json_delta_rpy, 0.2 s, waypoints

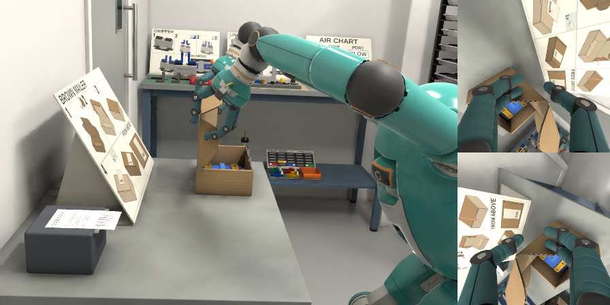R 617 -167 173, 52 24 -82, -74 -35 -57, 33, tips 0 -25 145, 12 25 146, -12 25 147. L 618 91 177, 52 -25 -82, 75 -34 57, 33, tips 0 25 145, 12 -24 147, -12 -25 147. Base. Camera 621 1230 451, -5 -96 -28, -100 4 5

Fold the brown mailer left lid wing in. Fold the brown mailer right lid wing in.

{"right": {"position": {"x": -9.8, "y": 17.8, "z": -4.1}, "rotation": {"roll": 0.5, "pitch": 0.1, "yaw": 7.5}, "thumb": {"thumb_x": 0.0, "thumb_y": -0.4, "thumb_z": -0.1}, "index": {"index_x": 0.0, "index_y": 0.3, "index_z": 0.1}, "middle": {"middle_x": 0.0, "middle_y": -1.7, "middle_z": 0.6}}, "left": {"position": {"x": -10.3, "y": -18.4, "z": -4.0}, "rotation": {"roll": -0.2, "pitch": -0.1, "yaw": -7.6}, "thumb": {"thumb_x": 0.0, "thumb_y": 0.3, "thumb_z": 0.1}, "index": {"index_x": 0.0, "index_y": -0.4, "index_z": 0.1}, "middle": {"middle_x": 0.0, "middle_y": 1.5, "middle_z": 0.0}}, "base": {"forward": 0.1, "left": -0.1, "turn_left": 0.0}}
